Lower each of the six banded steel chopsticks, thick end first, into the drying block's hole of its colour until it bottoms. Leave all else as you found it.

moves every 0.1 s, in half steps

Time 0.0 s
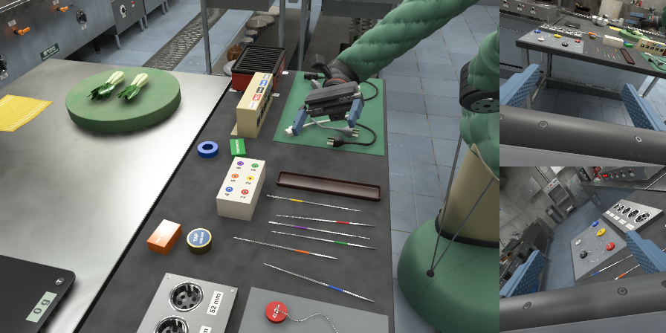C540 R534611414464508407416540536110e627514424 L699619307403511522523502597110e835686355

R500498502 L500498502
R500494502 L500492502
R500482502e502490492 L500482502e494488498
R500468504e498474490 L500466502e494472500
R500454504e500460490 L500452504e494458500
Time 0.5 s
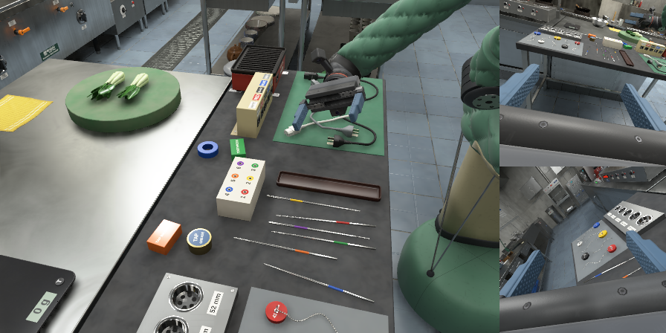C540 R534606414464508407416540536110e628511424 L699615307403511522523502597110e835683355

R498446504e506458492 L500444504e494454496
R498442502e512458493 L500442502e492452494
R500448502e508460492 L500450500e492458496
R500454502e502462490 L500454502e494460498
R500454502e500462490 L500454502e494460498
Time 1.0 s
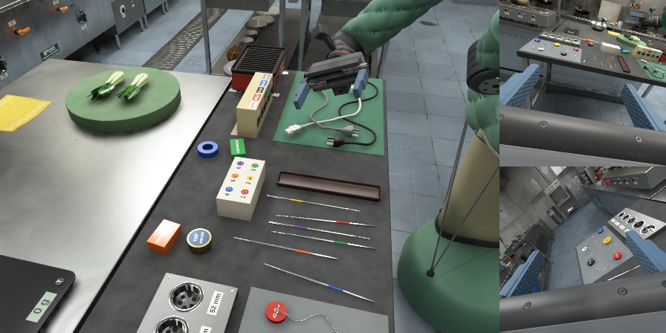C540 R534593414464508407416540536110e629499425 L699602307403511522523502597110e834671355

R500454502e502460492 L500452502e494458498
R500456504e500462492 L500454502e494460498
R500458504e500464490 L500456504e494462498
R500458502e499466488 L500458504e494464500
R500466502e493468486 L500466502e494466502
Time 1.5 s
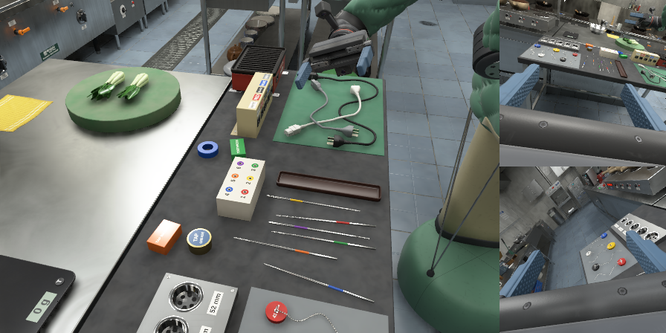C540 R534583414464508407416540536110e629487425 L699592307403511522523502597110e835659355

R500480502e489480488 L500480502e494478502
hold
hold
hold
L500494502
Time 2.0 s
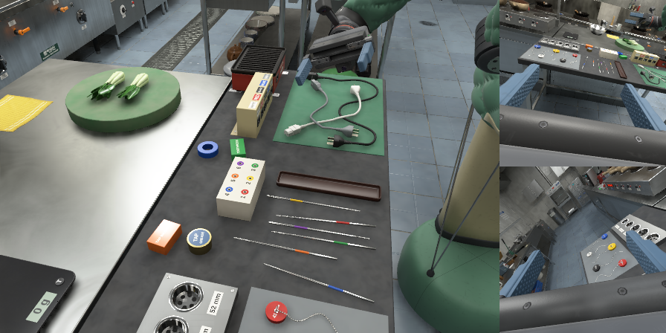C540 R534581414464508407416540536110e627484424 L699590307403511522523502597110e835656356

R500496504
R498498504
R496502502502500502500
R494508496506500506500e501508486
R492514492510502510500e503508486
R488522491517502513500e503510484
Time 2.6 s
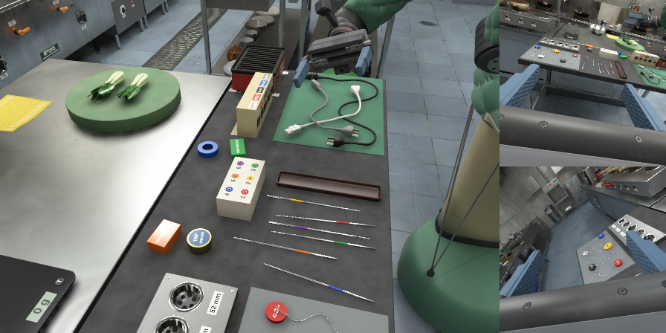C540 R532583413463511408415535538110e627485424 L699590307403511522523502597110e835656355

R485530487521502517500e501512478
R481538483525502521500e501514476
R479544481531502523500e503516472
R477552479537502526500e505518470
R477556479541500530500e502520468
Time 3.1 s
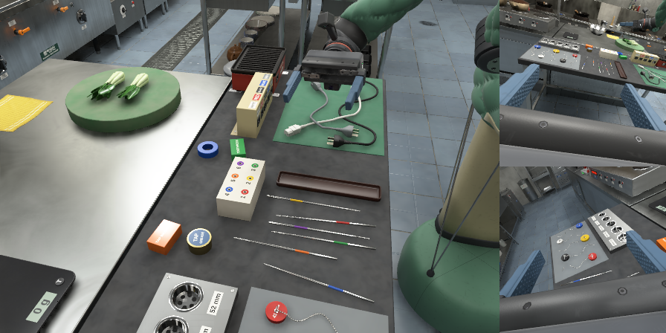C540 R527594408458526413411507545110e627487420 L699589307403511522523502597110e835656356

R477562479543496530500e502522468
R477564481548494532500e502524466
R477570481552492534500e504526464
R479570481556490533500e504526464
R481572485558486533500e504526464
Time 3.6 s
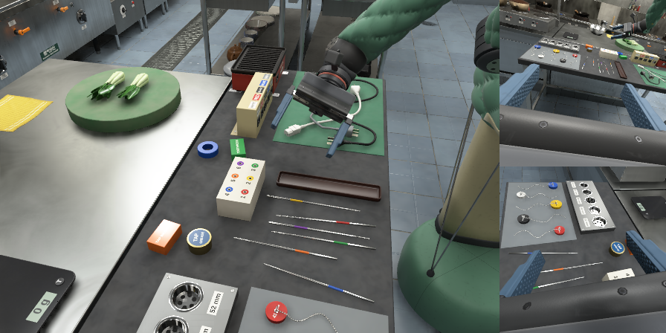C540 R521612402452549427413462532110e626492413 L699590307403511522523502597110e835656356

R483570487560484533500e502528462
R487574489564480531500e502530462
R490572490563478529500e504530462
R492570494565474527500e502532462
R496566496563474523500e502530464
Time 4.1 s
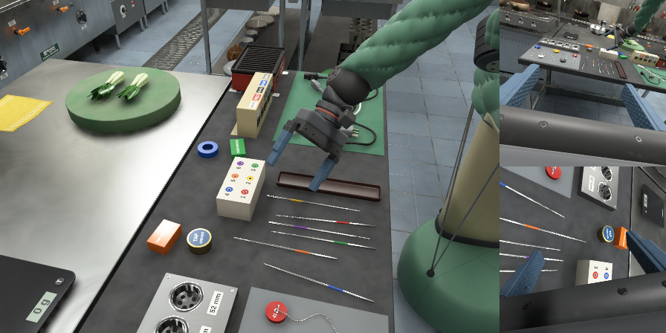C540 R518632399447569451427434485110e627498406 L699590307403511522523502597110e835656356

R500562498563472521500e502530466
R504560502563472517500e500530468
R506554502561470515500e501528470
R508548504559470511500e499528472
R510544506554472507500e499528474
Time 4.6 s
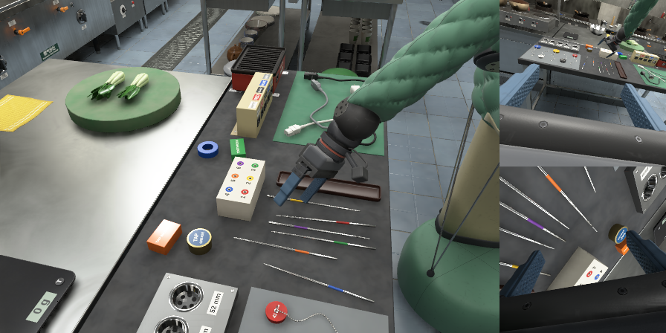C540 R519647398445581479448447433110e627504398 L699590307403511522523502597110e835656356

R512538503552474505500e497526478
R512534505548474502500e495524480
R512528505544476500500e495522480
R512524503538478500500e493520482
R512520503532482498500
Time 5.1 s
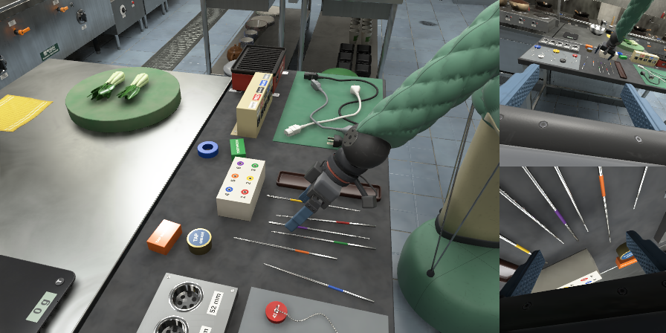C540 R522656398444583502468481407110e628509394 L699589307403511522523502597110e835656356

R510518506528486497500
R508512506524488499500
R506508504516490499500
R504504502510494500500
R502502502506498498500
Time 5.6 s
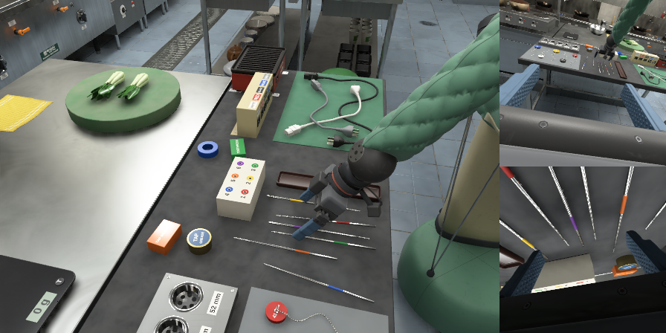C540 R524660399445583512478499403110e629512391 L699590307403511522523502597110e835656356

hold
R498498504500500500500
hold
hold
hold
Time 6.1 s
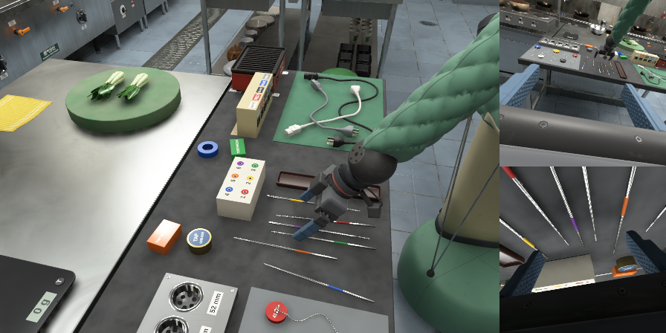C540 R524660399445583513478500402110e628511392 L699589307403511522523502597110e835656356

hold
R498498504
hold
R498498504
R500498504
hold
R500498502500500500460
R498502502500500500460
R498508504500500500460
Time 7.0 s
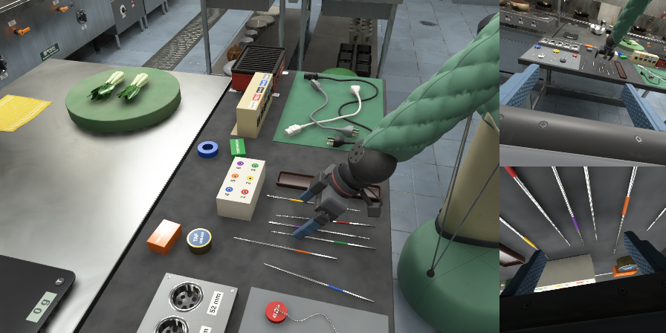C540 R524660399445583513478500402093e628511392 L699589307403511522523502597110e835656356

R500510504500500500460
R500510504500500500460
R500510506500500500460
R500510506498500500475
R500510504
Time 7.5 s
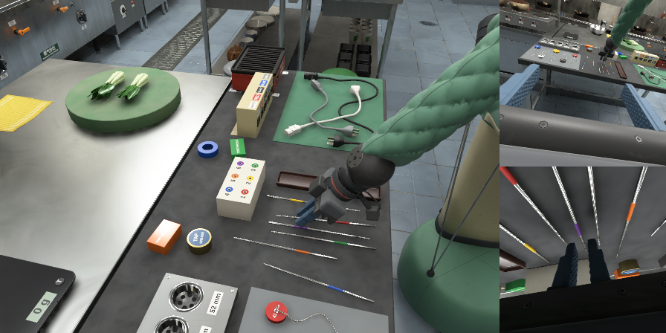C540 R524663400445583513478500403015e629515389 L699589307403511522523502597110e835656356

R500510504
R500510506
R500510506
R500510504500498500500
R500510502
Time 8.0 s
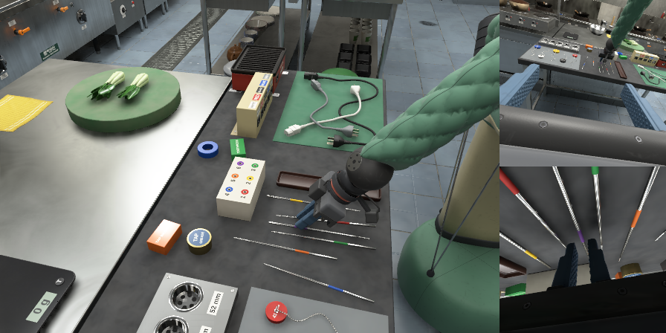C540 R525665401445583512478500402015e629519386 L699589307403511522523502597110e835656356

R500510502
R498510502
R498508502
R498506502
R500506504
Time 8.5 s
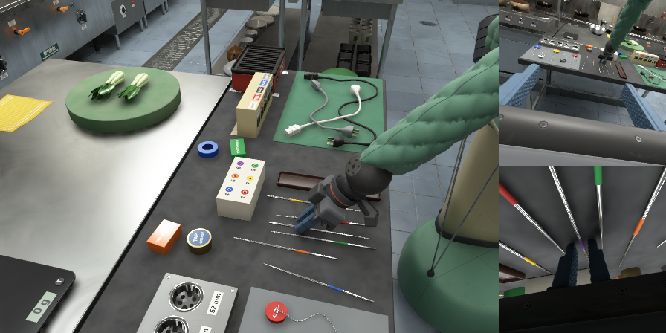C540 R524668401445583512479500402015e629522383 L699589307403511522523502597110e835656356

R500506504
R500498502
hold
hold
hold
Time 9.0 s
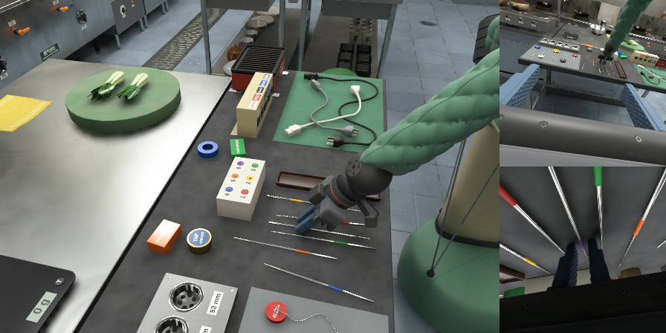C540 R525668401445583512479500402015e630522383 L699590307403511522523502597110e835656356

hold
hold
R500500504500500500484
hold
hold
R498498502
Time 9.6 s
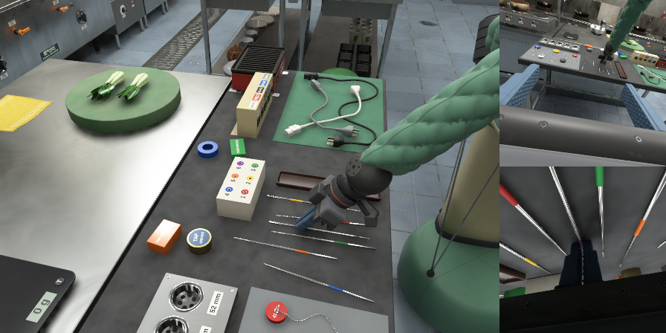C540 R525668401445583512479500402004e630522383 L699589307403511522523502597110e835656356

R498496502
R498490502
R498478504496506500500
R498456508486522505500
R499442512476542509500
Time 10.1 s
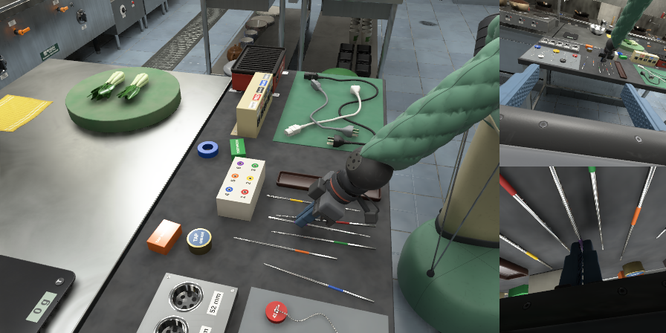C540 R524664401445582512472496404004e630517387 L699590307403511522523502597110e835656356

R499444514465562514500
R499454514455574516500
R497460514451578520500
R497464514453578522500
R499464514451578522500
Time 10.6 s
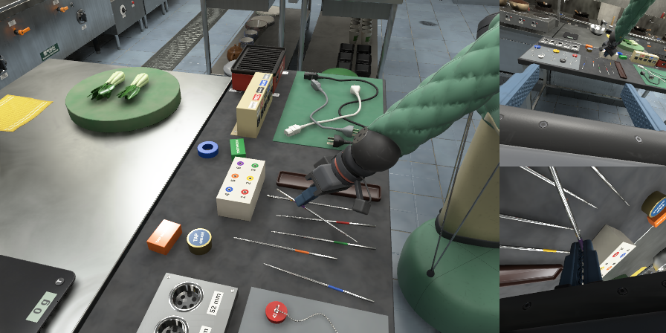C540 R524652404442579518426457449004e637511390 L699589307403511522523502597110e835656356

R499464514449578522500
R497464514449576524500
R497464514449574526500
R495466514449574526500
R495468512449574526500
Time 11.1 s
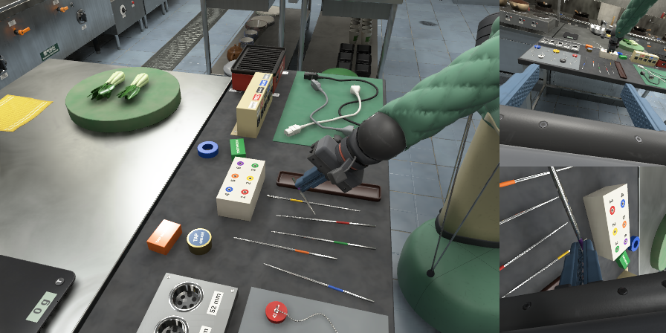C540 R524643408438575523431434530004e647512387 L700589307403511522523502597110e835656356

R493468512449574528500
R491466512447574531500
R489468515447572531500
R487468515446572533500
R485470517446572535500
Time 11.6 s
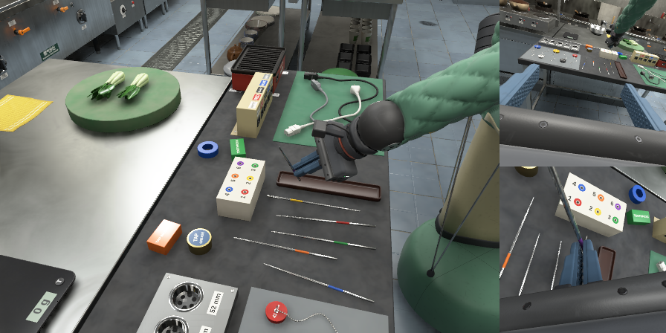C540 R521635410436571530489454588004e657521380 L699589307403511522523502597110e835656356

R485470519448570535500
R481470521451564532500
R477470525455556530500
R477474529469538522500
R479482527484520511500
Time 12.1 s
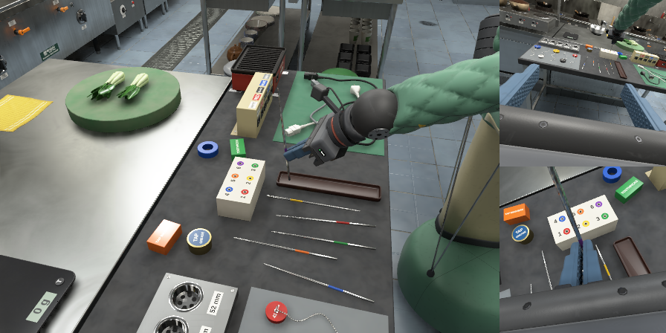C540 R517627415435567535545497589004e661532373 L699590307403511522523502597110e835656356

R487490519496508504500
hold
hold
R500498502
R494500506
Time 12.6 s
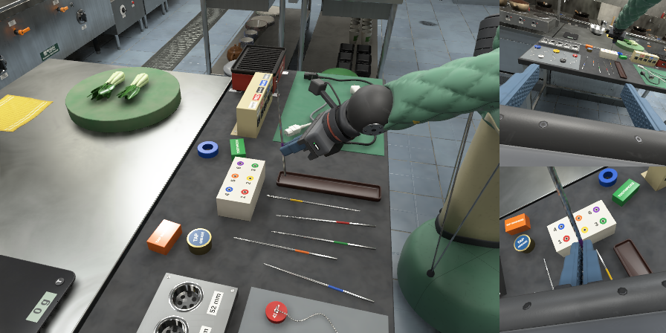C540 R516626417435567537549499587004e661534372 L700590307403511522523502597110e835656356

R483500519
R466500536500500504500
R441500561504500510500
R422502580509498514500
R414508586509498514500
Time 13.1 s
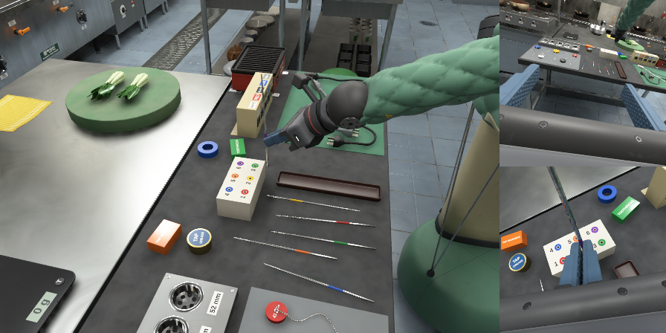C540 R504627428431562538548499588004e646531374 L699589307403511522523502597110e835656356

R420514580507500514500
R443522559
R468522536502500504500
R487516519
R496508508 L502498502
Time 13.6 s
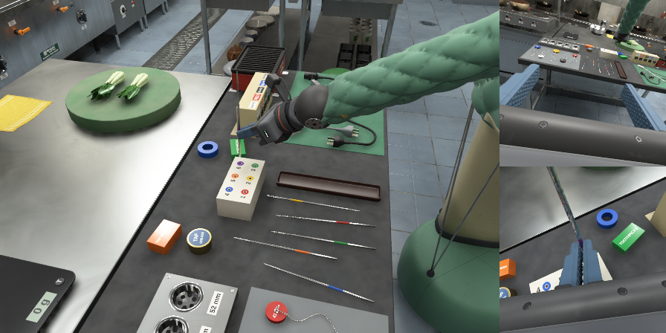C540 R491632441428556541549499587004e627531378 L699589307403511522523502597110e835656356

R500502502
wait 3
R500498502 L500496502
hold
R502496502
hold
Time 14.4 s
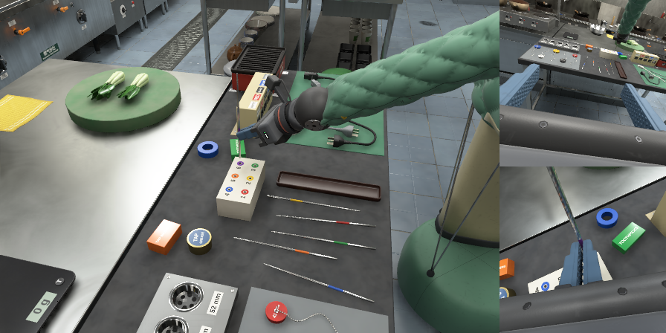C540 R491633441428556540548499587004e627531378 L699589307403511522523502597110e835656356

hold
hold
R500500502
R498504504
R498508504
R500510504
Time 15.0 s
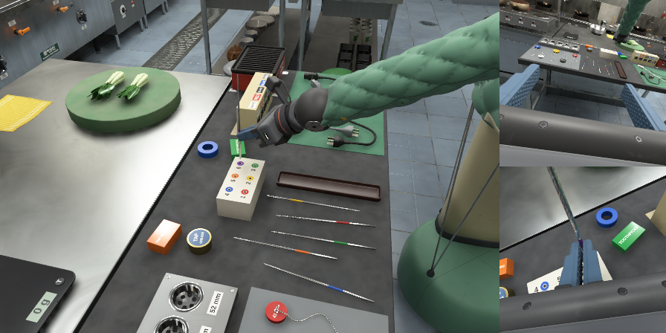C540 R491633441428556541548499587004e626532378 L699589307403511522523502597110e835656356

R500510502
R500510504
R500510504
R500508504
R500506502
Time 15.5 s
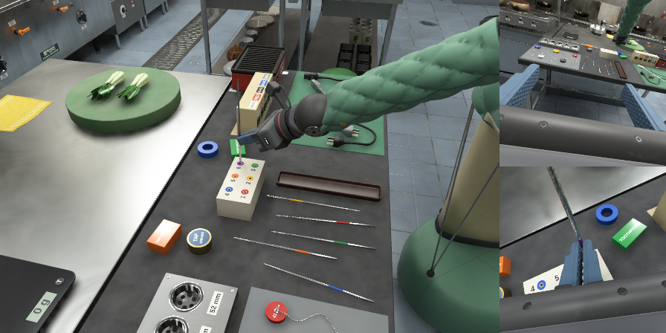C540 R491636441428556541548499587004e625533378 L699589307403511522523502597110e835656356

R500506502
R500506502
R500508504
R500510504
R498510504
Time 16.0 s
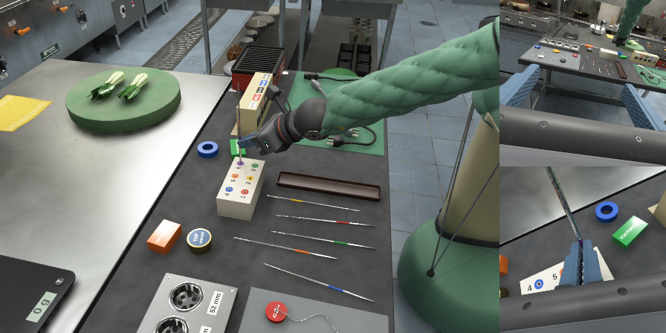C540 R491639441428556541548499587004e624534377 L699589307403511522523502597110e835656356

R498508502
R500508502
R500510502
R500510504
R500510504
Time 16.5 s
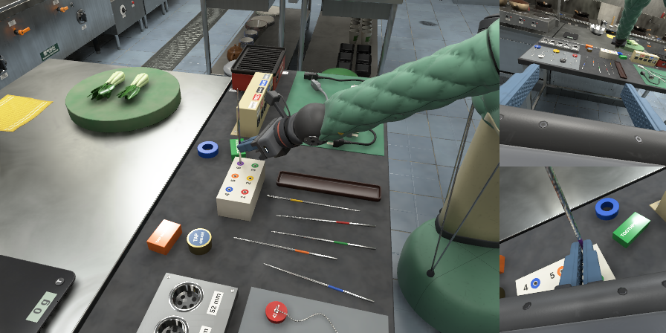C540 R491642441428556541548499587004e622536377 L699589307403511522523502597110e835656356

R500510504
R500510502
R500510502
R500510502
R500508504
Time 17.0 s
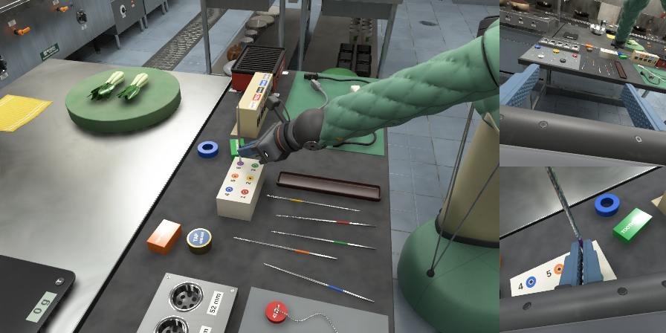C540 R491645441428556541548499587004e621538376 L699589307403511522523502597110e835656356

R500508504
R500510504
R500510504
R500510504
R500508502
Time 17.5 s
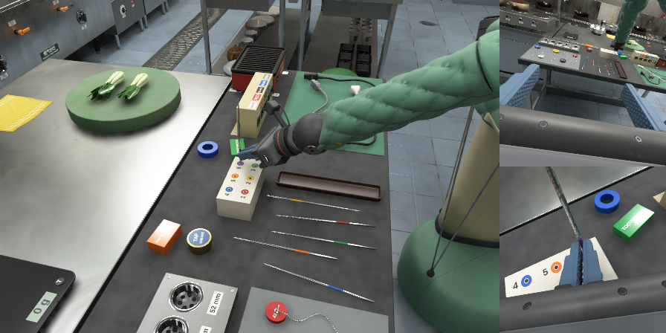C540 R491648441428556540548499588004e619539376 L699589307403511522523502597110e835656356

R500508502
R500506502
R500506504
R500504504
R500506502
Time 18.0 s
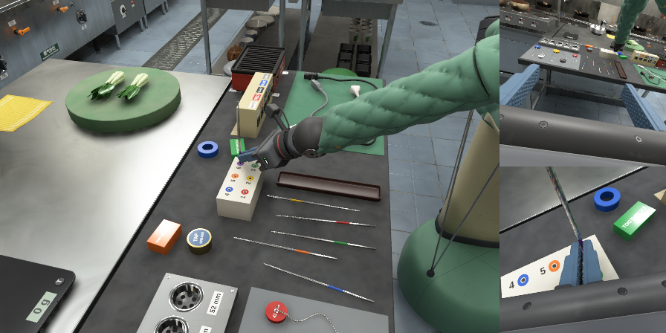C540 R491650441427555541548500587004e619541376 L699589307403511522523502597110e835656356

R500510502
R500500502500500500500
R500500502500500498500
hold
hold
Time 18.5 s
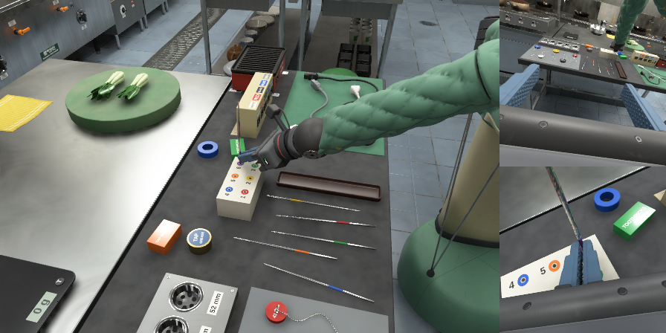C540 R491650441427555541549499587004e619542375 L699589307403511522523502597110e835656356

R500500504
hold
R500500504498500498512
hold
hold
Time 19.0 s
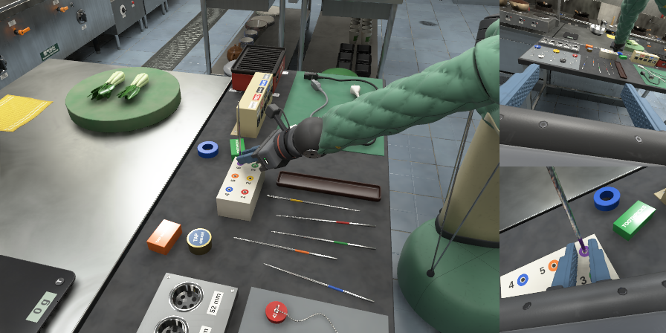C540 R491650441427556541549500587016e619541376 L699589307403511522523502597110e835656356

hold
R500498502
R506496498
R514496491500500498500
R532492464496498492500
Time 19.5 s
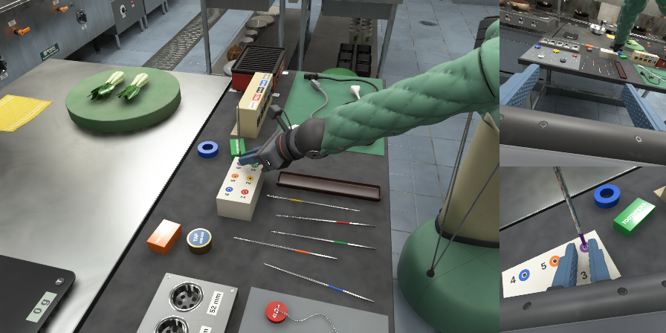C540 R493650440428557540548499587016e620541375 L699589307403511522523502597110e835656356

R547492438491494482500
R548490418482490467500
R540494412476488453500e497408556
R531498402473486443500e471408569
R527506399473484439500e451434566
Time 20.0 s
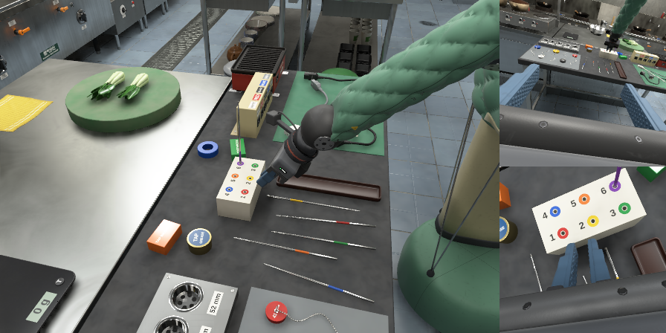C540 R504649416451585522539499592016e623519387 L700589307403511522522502597110e835656356

R521508395473484435500 L496498502
R519514393475484433500
R511524403479484441500
R504538418484488451500
R500538448489492471500
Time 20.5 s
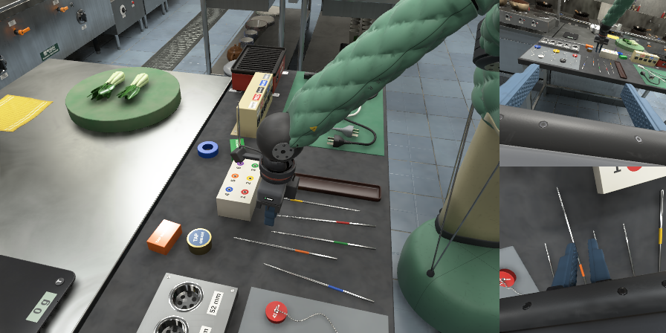C540 R508656391497600502527499596016e604513401 L699589307403511522522502597110e835656356

R499528476493496486500 L502498502
R500512496
R502502500
hold
R502498502 L502496502
hold
